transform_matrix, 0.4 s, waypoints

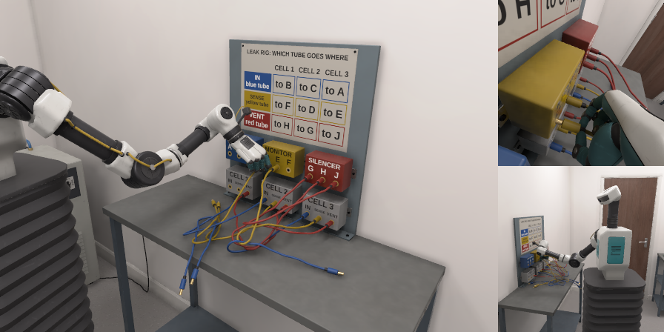R 516 -566 178, 33 -8 -94, -30 -95 -2, 0, tips 16 38 106, 19 56 108, 7 45 63, -10 43 56, -22 42 51. Base. Camera -557 -994 636, 86 37 -36, 40 -91 1
matrix: 0.896 -0.299 0.328 0.516 -0.288 -0.954 -0.082 -0.566 0.338 -0.021 -0.941 0.178; gripper: 0.000; thumb: 0.016 0.038 0.106; index: 0.019 0.056 0.108; middle: 0.007 0.045 0.063; ring: -0.010 0.043 0.056; little: -0.022 0.042 0.051
base: 0.000 0.000 0.000

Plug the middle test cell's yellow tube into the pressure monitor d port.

matrix: 0.896 -0.295 0.332 0.519 -0.284 -0.955 -0.083 -0.566 0.342 -0.020 -0.939 0.180; thumb: 0.019 0.047 0.101; index: 0.021 0.047 0.103; little: -0.021 0.041 0.051
